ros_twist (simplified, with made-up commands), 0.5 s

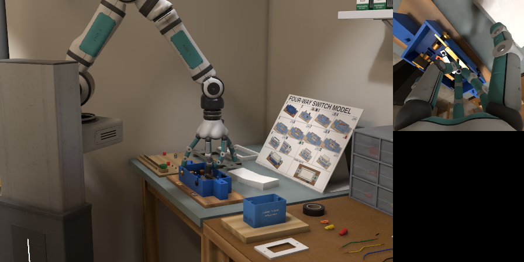R 309 -359 78, 0 0 -100, -66 -75 0, 8, tips 0 -12 146, 89 -29 145, 7 10 146, -7 10 147, -89 -29 145. Base. Camera -1103 -1153 521, 84 51 -20, 52 -86 -1

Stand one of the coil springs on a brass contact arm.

twist: {linear: {x: 0.001, y: 0.004, z: -0.003}, angular: {x: 0.00, y: 0.00, z: 0.00}}
gripper: {position: 0.000}
thumb: {thumb_x: 0.000, thumb_y: 0.000, thumb_z: 0.000}
index: {index_x: 0.000, index_y: 0.000, index_z: 0.000}
middle: {middle_x: 0.000, middle_y: 0.000, middle_z: 0.000}
ring: {ring_x: 0.000, ring_y: 0.000, ring_z: 0.000}
little: {little_x: 0.000, little_y: 0.000, little_z: 0.000}
cmd_vel: {linear: {x: 0.000, y: 0.000}, angular: {z: 0.000}}
